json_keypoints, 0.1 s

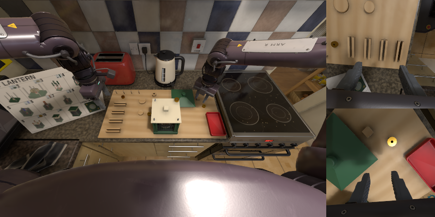R 514 -215 129, 0 0 -100, -60 -80 0, 38. L 433 272 223, 0 0 -100, -100 0 0, 66. Base. Head 0 57. Camera 126 1 628, 54 0 -84, 0 -100 0
{"right": {"points": [514.3, -215.2, 248.5, 531.3, -192.4, 128.4, 496.7, -238.5, 128.6]}, "left": {"points": [432.5, 272.1, 343.3, 390.0, 272.3, 223.1, 476.0, 272.2, 223.5]}, "base": [0.0, 0.0, 0.000], "head": [0.001, 0.999]}

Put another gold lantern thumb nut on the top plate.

{"right": {"points": [522.6, -237.8, 229.9, 530.2, -210.4, 109.7, 514.4, -265.9, 110.0]}, "left": {"points": [432.4, 271.9, 343.3, 389.8, 272.1, 223.2, 475.8, 272.0, 223.5]}, "base": [-0.1, 0.0, 0.000], "head": [0.004, 0.998]}
